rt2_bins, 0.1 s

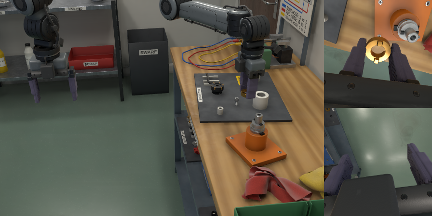R 530 -65 252, 0 0 -100, 0 -100 0, 94. L 474 519 190, -1 0 -100, 99 13 -1, 39. Base. Camera 1476 160 764, -85 7 -52, 10 99 -3

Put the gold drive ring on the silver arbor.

0 128 128 128 128 128 128 0 141 133 123 128 128 136 173 128 128 128
